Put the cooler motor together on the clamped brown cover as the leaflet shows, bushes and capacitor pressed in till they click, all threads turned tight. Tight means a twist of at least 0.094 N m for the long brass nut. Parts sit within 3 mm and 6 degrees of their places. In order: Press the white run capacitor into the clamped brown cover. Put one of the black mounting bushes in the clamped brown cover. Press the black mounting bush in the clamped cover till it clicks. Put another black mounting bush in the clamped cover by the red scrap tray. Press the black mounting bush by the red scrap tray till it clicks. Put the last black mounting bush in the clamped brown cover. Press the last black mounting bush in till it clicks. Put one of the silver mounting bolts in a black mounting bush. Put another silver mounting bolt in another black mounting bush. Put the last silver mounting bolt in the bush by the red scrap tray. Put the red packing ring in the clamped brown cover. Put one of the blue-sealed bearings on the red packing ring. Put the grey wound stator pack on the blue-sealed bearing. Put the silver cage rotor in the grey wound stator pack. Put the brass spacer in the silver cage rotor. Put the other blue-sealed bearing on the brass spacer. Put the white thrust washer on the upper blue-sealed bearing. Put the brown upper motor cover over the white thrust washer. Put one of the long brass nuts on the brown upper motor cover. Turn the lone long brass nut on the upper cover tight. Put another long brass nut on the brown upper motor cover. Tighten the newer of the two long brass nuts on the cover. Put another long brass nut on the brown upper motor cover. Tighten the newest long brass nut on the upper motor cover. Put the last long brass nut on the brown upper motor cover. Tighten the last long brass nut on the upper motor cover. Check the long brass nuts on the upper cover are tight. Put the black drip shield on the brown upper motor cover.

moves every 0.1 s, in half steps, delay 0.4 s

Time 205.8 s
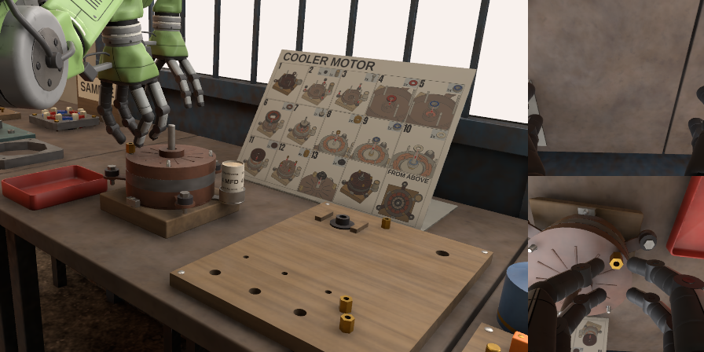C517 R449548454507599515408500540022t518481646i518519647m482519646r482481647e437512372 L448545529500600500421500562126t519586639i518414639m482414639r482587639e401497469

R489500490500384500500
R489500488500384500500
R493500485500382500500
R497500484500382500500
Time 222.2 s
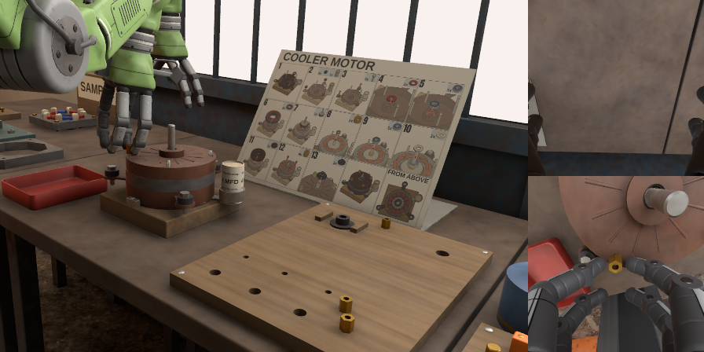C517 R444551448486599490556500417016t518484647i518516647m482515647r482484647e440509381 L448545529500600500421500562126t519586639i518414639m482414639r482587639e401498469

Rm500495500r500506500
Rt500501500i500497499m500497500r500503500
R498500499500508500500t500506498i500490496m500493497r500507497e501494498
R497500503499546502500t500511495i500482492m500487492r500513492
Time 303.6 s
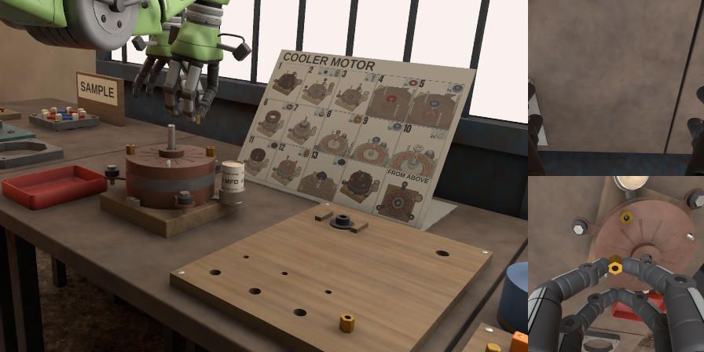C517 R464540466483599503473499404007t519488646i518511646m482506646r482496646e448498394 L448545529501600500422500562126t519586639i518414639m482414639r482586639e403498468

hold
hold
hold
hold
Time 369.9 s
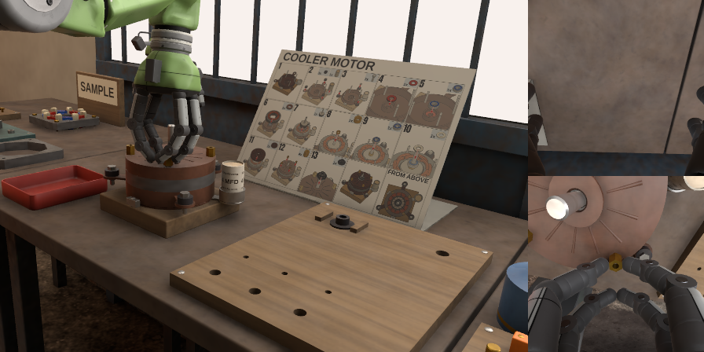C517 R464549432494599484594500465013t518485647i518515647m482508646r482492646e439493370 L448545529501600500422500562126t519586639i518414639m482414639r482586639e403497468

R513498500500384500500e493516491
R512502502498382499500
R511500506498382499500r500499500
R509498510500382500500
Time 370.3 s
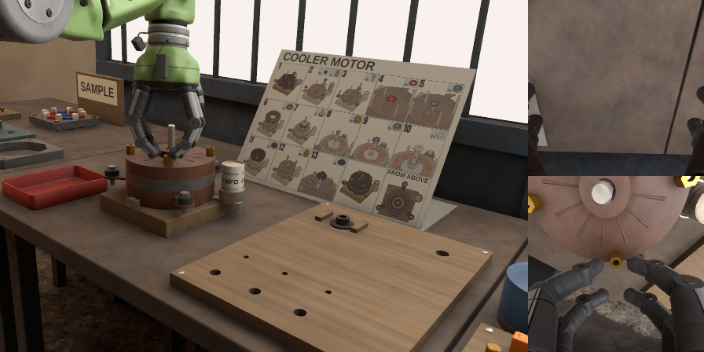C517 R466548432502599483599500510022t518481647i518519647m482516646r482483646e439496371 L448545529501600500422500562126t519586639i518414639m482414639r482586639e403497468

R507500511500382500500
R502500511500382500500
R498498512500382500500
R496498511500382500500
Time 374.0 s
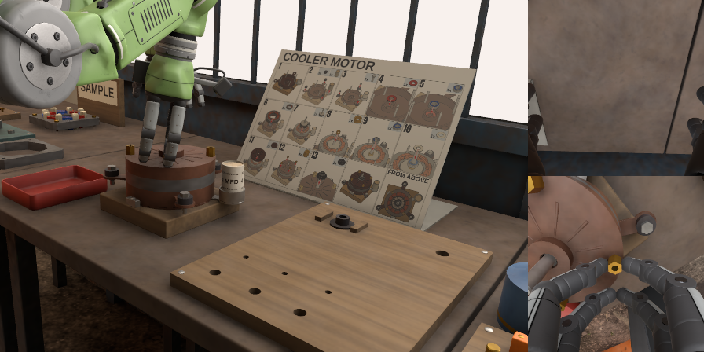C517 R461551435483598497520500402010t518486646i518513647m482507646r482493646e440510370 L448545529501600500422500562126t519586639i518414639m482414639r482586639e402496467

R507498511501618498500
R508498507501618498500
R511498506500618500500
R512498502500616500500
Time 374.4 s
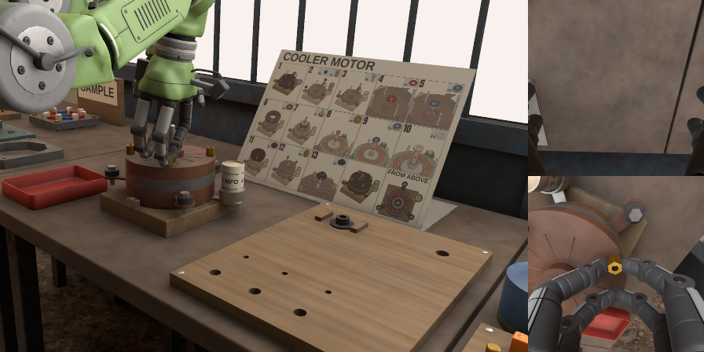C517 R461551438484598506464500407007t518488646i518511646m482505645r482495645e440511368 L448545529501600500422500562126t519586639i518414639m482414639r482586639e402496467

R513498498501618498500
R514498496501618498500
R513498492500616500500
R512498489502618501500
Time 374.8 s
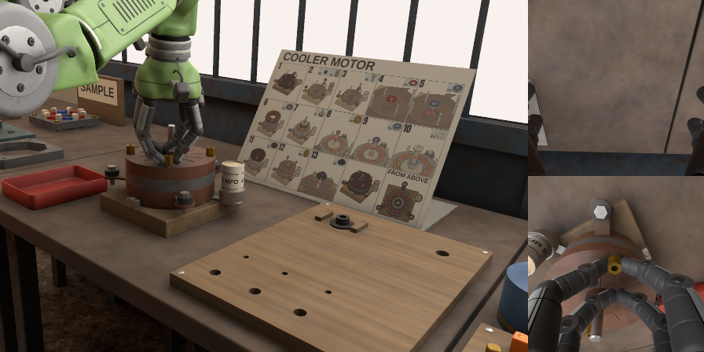C517 R464551440494599516405500469007t518487646i518511646m482505645r482495645e437511363 L448545529501600500422500562126t519586639i518414639m482414639r482586639e402496467

R509498486500616500500
R506498483500616500500
R504498482500618500500
R500498481500618500500
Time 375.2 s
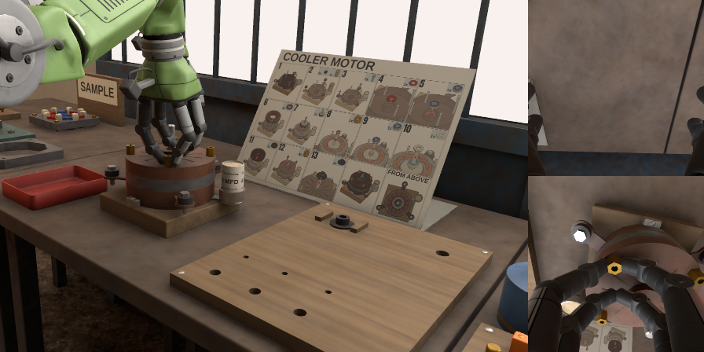C517 R468551440511598514422500562007t518487646i518511646m482505645r482495645e435508361 L448545529501600500422500562126t519586639i518414639m482414639r482586639e402496467

R496498482500616500500
R493498483499616502500
R489498483499618502500e508472526
R486498485500618500500e508480524 Le502500501
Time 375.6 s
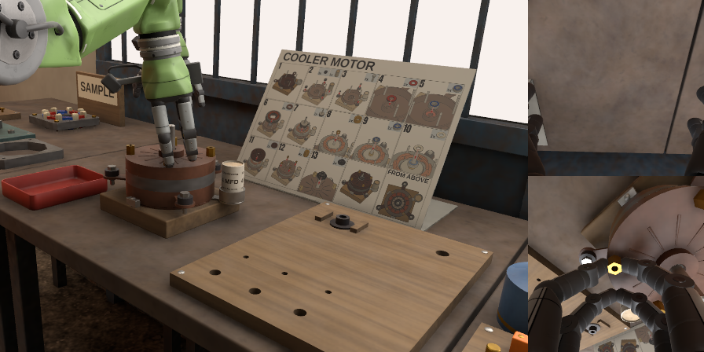C517 R470551437517598503487500599007t518487646i518511646m482505645r482495645e436504362 L448545529500600500422500562126t519586639i518414639m482414639r482586639e402496467

R485498488500618500500e509484522 Le502502501
R484498492501616503500e510488519 Le501504503
R483498494501616503500e510492514 Le501504503
R482498498500618500500e509494510 Le501504503
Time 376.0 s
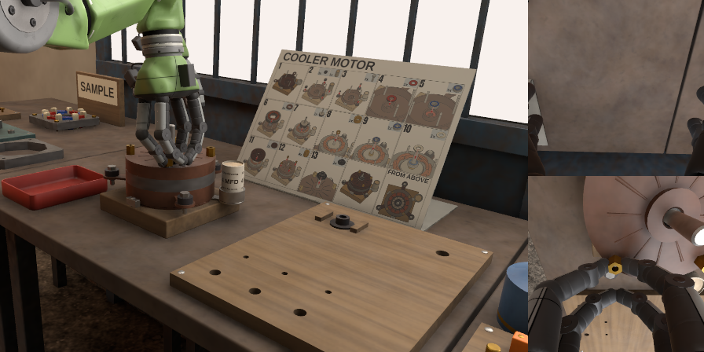C517 R469551433513598488568499573007t518488646i518511647m482505645r482495645e437498367 L448545529500600500422500562126t519586639i518414639m482414639r482586639e402496467

R485498501500592500500e506498506
R492498499499546502500
hold
hold
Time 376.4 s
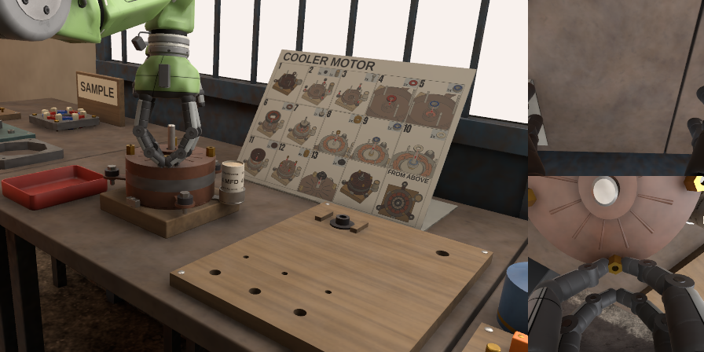C517 R465551432498599483599499484007t518488646i518511647m482505645r482495645e439495370 L448545529501600500422500562126t519586639i518414639m482414639r482586639e403497468

R496496499502500501500t500510496i499484493m500488494r500513494
Rt500503499i500494498m500496498r500505498
R498494499t500499500i500500499m500501500r500499500
R498490499t500498500i500501500m500501500r500499500
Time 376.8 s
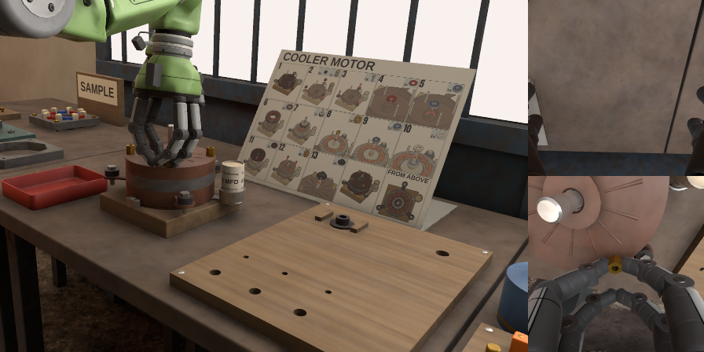C517 R464551432494598483593500464007t518488646i518511646m482505645r482495645e440495371 L448545529501600500422500562126t519586639i518414639m482414639r482586639e403497468

R499484497t500498500m500501500r500498500
R499484497500492500500t500498500i500501500m500502500r500498500
R505490498500452500500t500494500i500504499m500507500r500493500
R511496498500408500500t500496500i500505499m500510500r500490500
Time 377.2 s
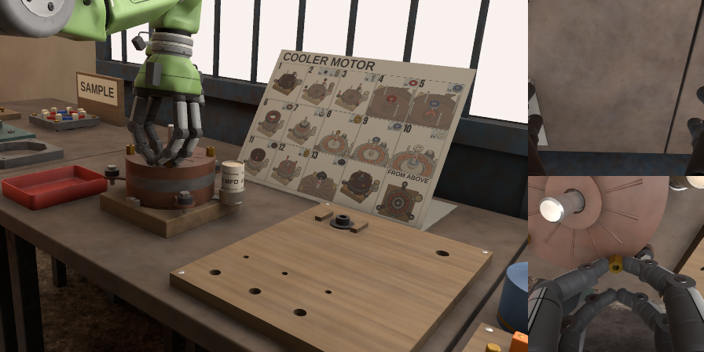C517 R464550432494598484593500464011t518486646i518514647m482507646r482493646e440494371 L448545529501600500422500562126t519586639i518414639m482414639r482586639e403497468

R513498498500386500500m500509501r500491501
R513498500500382500500i500502500e493526491
R512500502500382500500e491528488 Le500492500
R511500506500382500500
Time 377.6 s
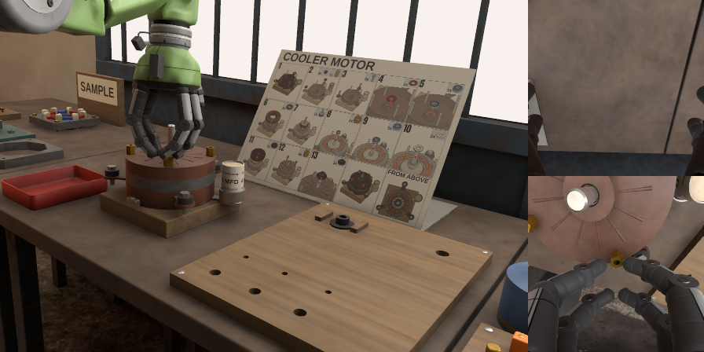C517 R465548432498599483599500487018t518482646i518516647m482511646r482489646e439494371 L448545529501600500422500562126t519586639i518414639m482414639r482586639e403497468

R507498509501382498500m500501500r500499500
R505500510501382498500
R502500511500382500500
R502498513500384500500
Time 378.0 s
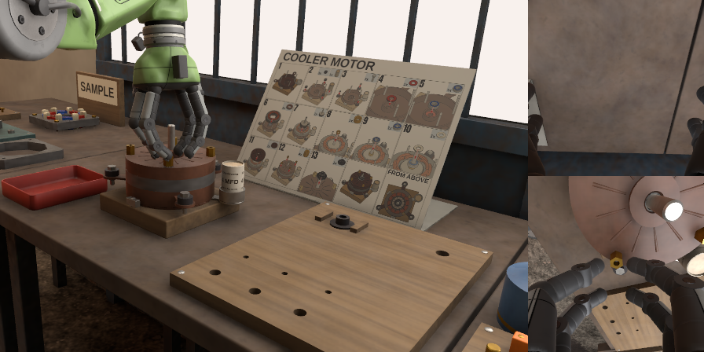C517 R468548434513599489565500576022t518481646i518519646m482518646r482482647e437502368 L448545529501600500422501562126t519586639i518414639m482414639r482586639e402496467

R498498512500382500500
R492500510500382500500
R490500509500382500500
R489500507500382500500
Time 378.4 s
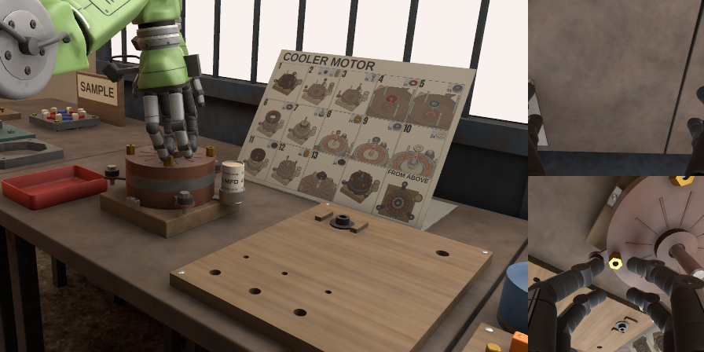C517 R469548437517598503484500599022t518481646i518519646m482519646r482481647e436510365 L448545529501600500422500562126t519586639i518414639m482414639r482586639e402496467

R486498504501382498500
R485498501501382498500
R486500497500382500500
R485500495500382500500
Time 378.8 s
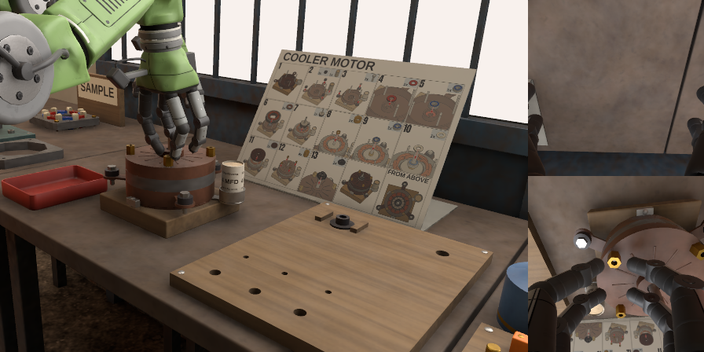C517 R467548440510599514420500560022t518481646i518519646m482519646r482481647e436513363 L448545529501600500422500562126t519586639i518414639m482414639r482586639e402496467

R486498493500382500500e514504522
R489498490498382499500e511490523
R491500488500384500500
R492500487500382500500
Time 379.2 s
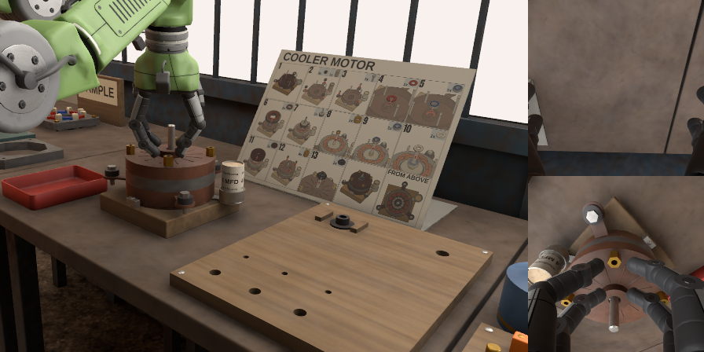C517 R464548440494598517406500465022t518481646i518519646m482519646r482481647e438515364 L448545529501600500422500562126t519586639i518414639m482414639r482586639e402496467

R495512483500382500500
R497518484500390500500
R498514489500434500500
R500504494500476500500
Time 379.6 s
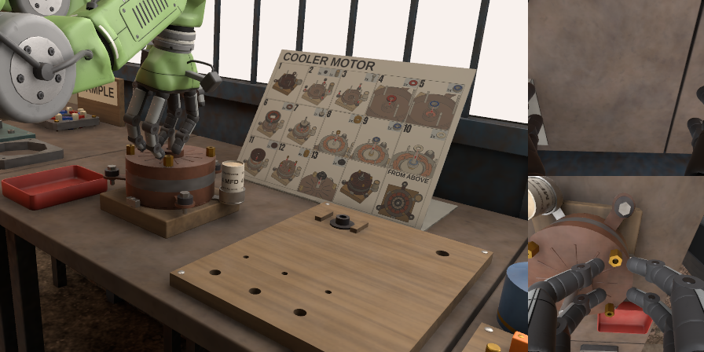C517 R461548438484598506467500406022t518481646i518519646m482519646r482481647e440513368 L448545529500600500422500562126t519586639i518414639m482414639r482586639e402496467

Re496472492
R499498497
Rt500502500i500498500m500498500r500503500
Rt500505500i500496500m500495500r500505500
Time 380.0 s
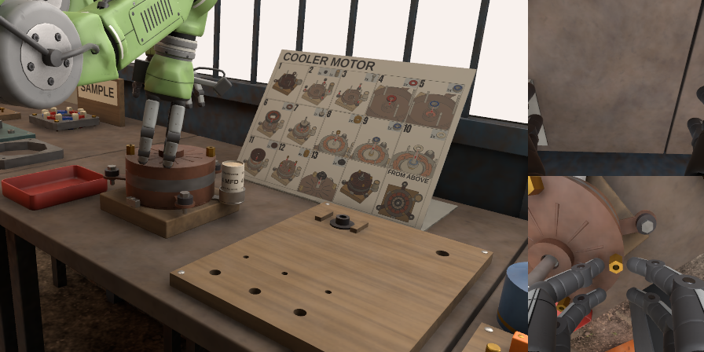C517 R461551435483598496520500402022t518481646i518519646m482519646r482481647e441510370 L448545529501600500422500562126t519586639i518414639m482414639r482586639e402496467

R499500497i500496500r500505500
Rt500505500i500496500m500495500r500505500
Rt500505500i500496500m500495500r500505500
Rt501500500i500496500m500495500r500505500
Rt500499500i500500501m500495500r500505500
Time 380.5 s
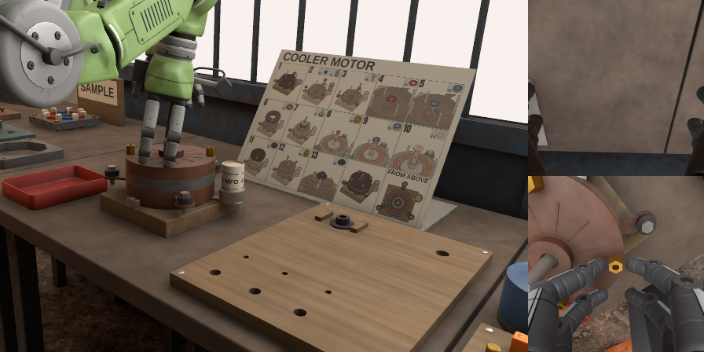C517 R461551435483598496519500402014t518485646i518516646m482515647r482485647e441510370 L448545529501600500422500562126t519586639i518414639m482414639r482586639e402496467

Ri500501500m500495500r500505500
Rm500495500r500506500
Rt500503499i500495499m500497499r500503499
R500500500500508500500t500509497i500487495m500490495r500510495e499496497
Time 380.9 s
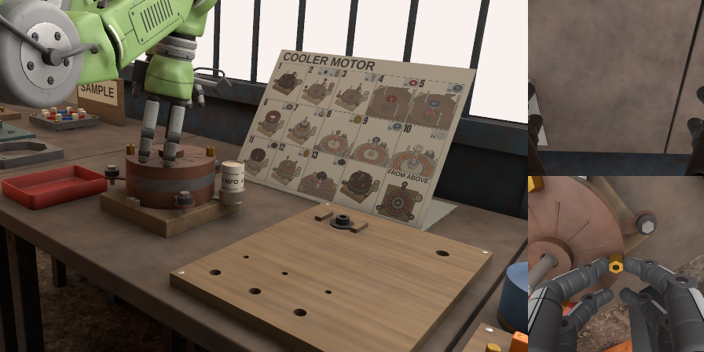C517 R461551435483598496519500402011t518487647i518514647m482511647r482490647e441510370 L448545529501600500422500562126t519586639i518414639m482414639r482586639e402496467

R499498504500548500500t500514495i500480492m500483491r500517491
R499496508503592499500t500514494i500479490m500482490r500519490
R503498510503614499500i500479490m500482490
R505498510502618501500t500514493r500518490
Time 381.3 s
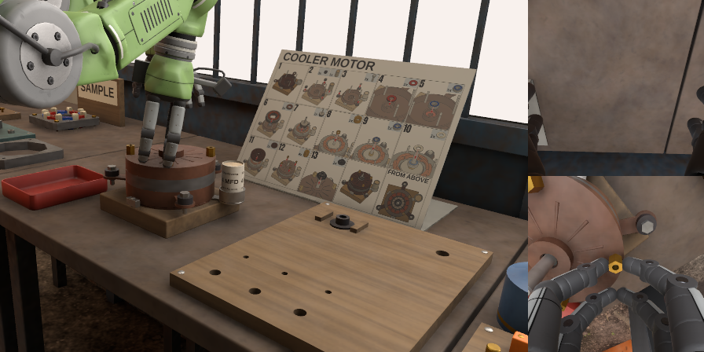C517 R461551436483598497517500401009t518488646i518513647m482506646r482494647e440510370 L448545529500600500422500562126t519586639i518414639m482414639r482586639e402496467

R507498509500618500500m500482491
R511498506500618500500
R512496502500618500500
R513498500500618500500
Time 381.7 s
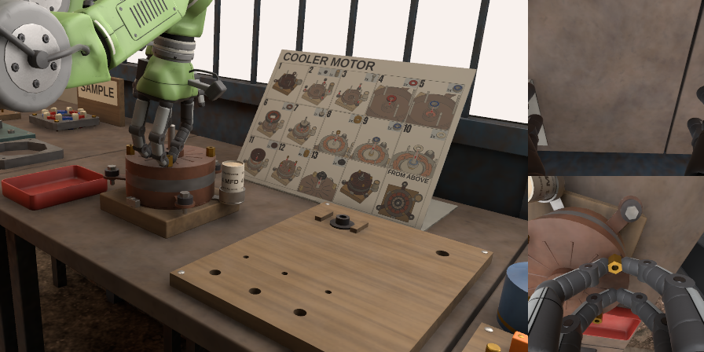C517 R462551439486598510444500417007t518488647i518511646m482506646r482495646e438511365 L448545529500600500422500562126t519586639i518414639m482414639r482586639e402495467

R514498496500616500500
R513496492500618500500
R512498489500618500500
R511498487500618500500
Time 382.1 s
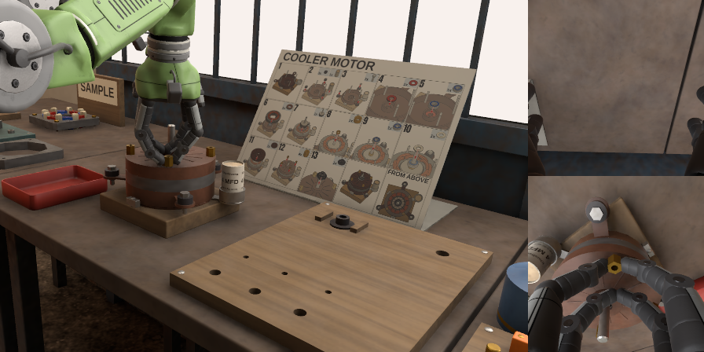C517 R465551441498598517400500490007t518488647i518511646m482506646r482495646e436510361 L448545529500600500422500562126t519586639i518414639m482414639r482586639e402495467

R508496484500618500500
R504498482500618500500
R500498481500618500500
R498498482499618502500
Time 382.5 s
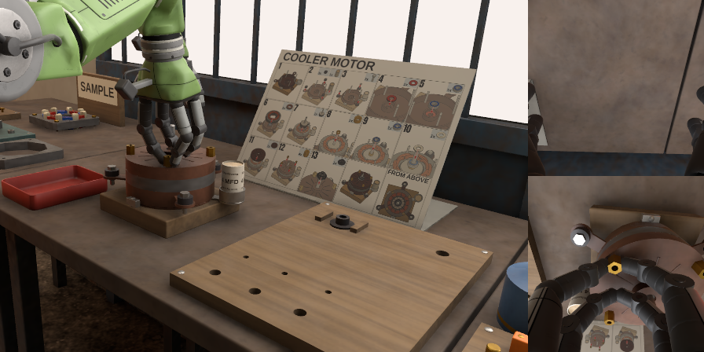C517 R468551440511598514422500562007t518488646i518511646m482506646r482495646e435508360 L448545529500600500422500562126t519586639i518414639m482414639r482586639e402495467

R493498483499616502500
R491496482499618502500
R488496485499618502500e508480524
R486498486499618502500e508488524
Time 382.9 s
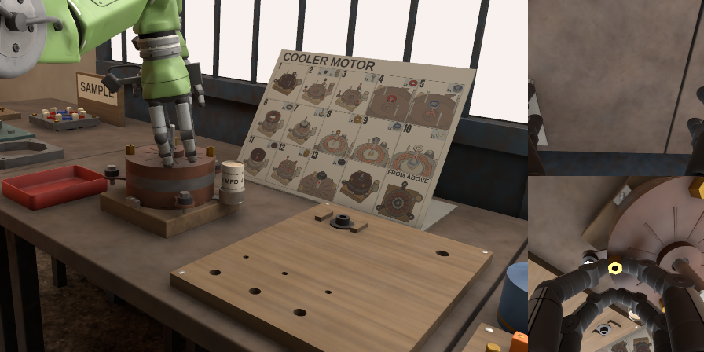C517 R470551436518598501498499600007t518488646i518511647m482506646r482495646e435503362 L448545529500600500422500562126t519586639i518414639m482414639r482586639e402495467

R484496490500616500500e510488520 Le502500501
R481496493500618500500e509488516 Le501502503
R482498498501618503500e511494512
R483498500501608503500
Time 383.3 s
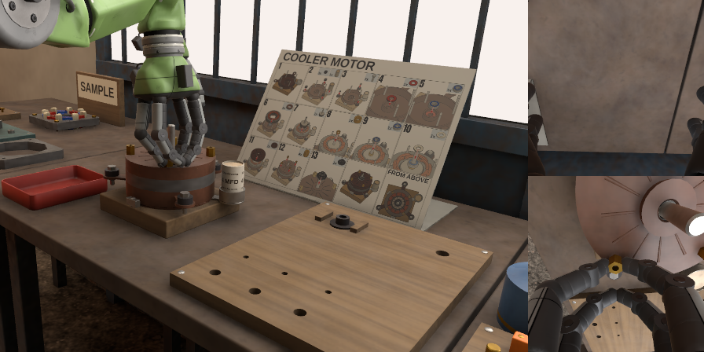C517 R468551433512599488576499565007t518488646i518512647m482506646r482495646e437497367 L448545529501600500422500562126t519586639i518414639m482414639r482586639e402496467

R489496500499568502500
R494496500500524500500
hold
hold
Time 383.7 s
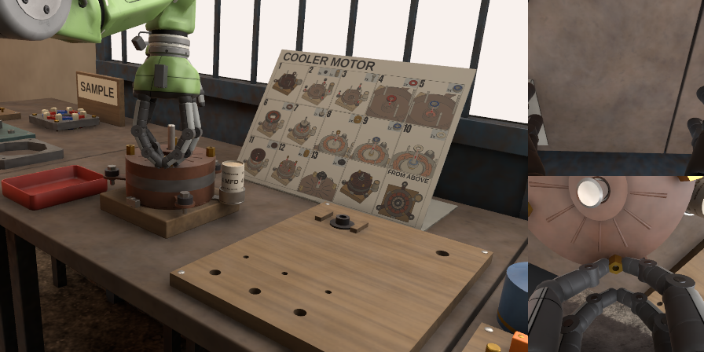C517 R465552432498599484599500484007t518488646i518512647m482506646r482495646e439495370 L448545529501600500422500562126t519586639i518414639m482414639r482586639e402496467

R498496499502500501500t501510496i499484493m500486493r500514493
R498494499t500503499i500494498m500495498r500505498
R498492499500500500500t500499500i500501500m500501500r500499500
R498490499i500501500m500501500r500499500
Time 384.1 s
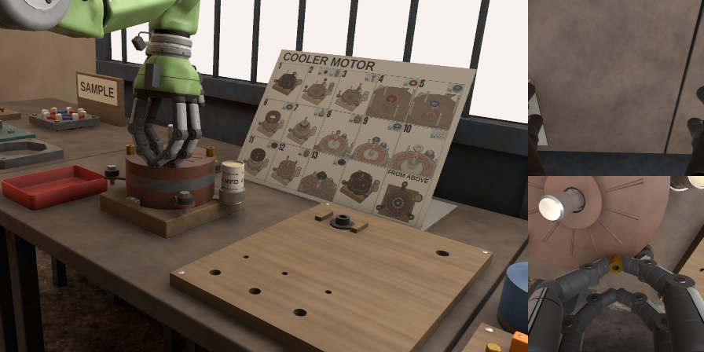C517 R464551432494599484593500464007t518489646i518512647m482506646r482495646e439493370 L448545529501600500422500562126t519586639i518414639m482414639r482586639e402496467

R498486499t500498500i500501500m500502500r500499500e501502503
R499484497500492500500t500498500i500501500m500502500r500498500e501506503
R506488496500452500500t500494500i500504499m500507500r500493500e499514504 Le501500503
R512494496500406500500i500506499m500510500r500489500
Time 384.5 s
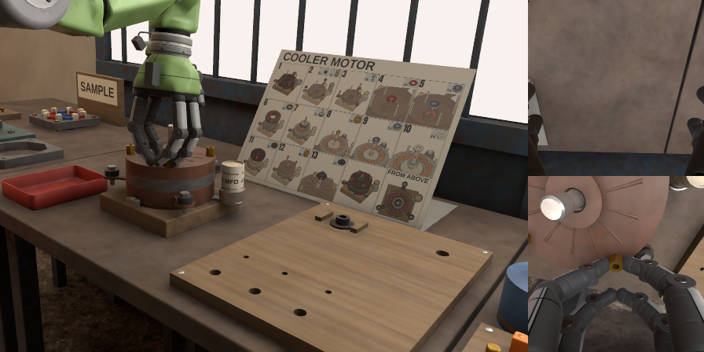C517 R464551432494599484593500464011t518487647i518514647m482507646r482493646e439493370 L448545529501600500422500562126t519586639i518414639m482414639r482586639e402496467

R513500498500386500500t500497500i500503499
R515500501500382500500i500501500r500494500
R512500502498382499500
R511498506500382500500
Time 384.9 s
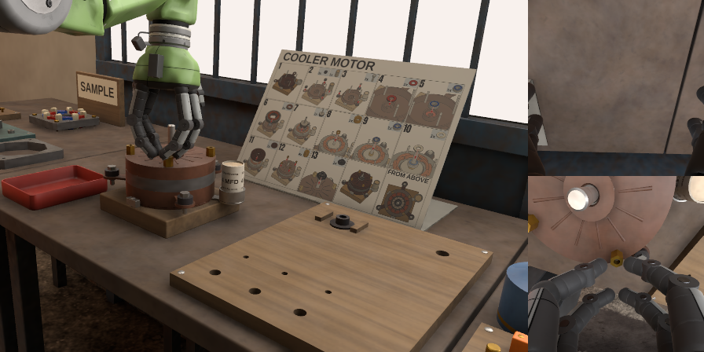C517 R464548432498599483599500487018t518483647i518517647m482512646r482489646e439494370 L448545529501600500422500562126t519586639i518414639m482414639r482586639e402496467

R507498509500382500500
R505500510501382498500
R502500511501380498500
R500498513500382500500
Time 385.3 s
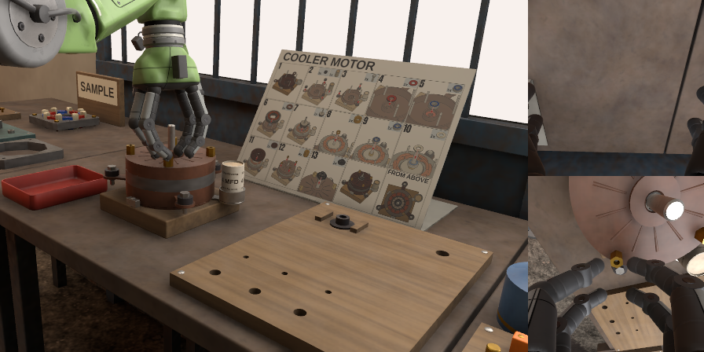C517 R468548433512599488573500568022t518481647i518519647m482518646r482482646e438501369 L448545529501600500422500562126t519586639i518414639m482414639r482586639e402496467

R496500511498382499500
R494500511501382498500
R490498509501382498500
R487498506500382500500
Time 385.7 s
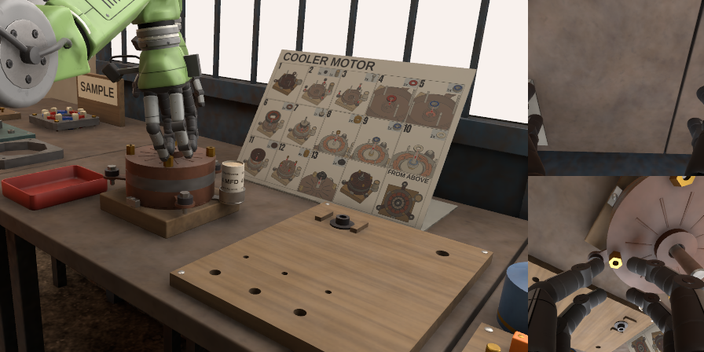C517 R469548437517598502493499600022t518481647i518519647m482518646r482481646e436510366 L448545529501600500422500562126t519586639i518414639m482414639r482586639e402496467

R486500504500382500500
R487500502500382500500
R485498499500382500500
R485498495501382498500
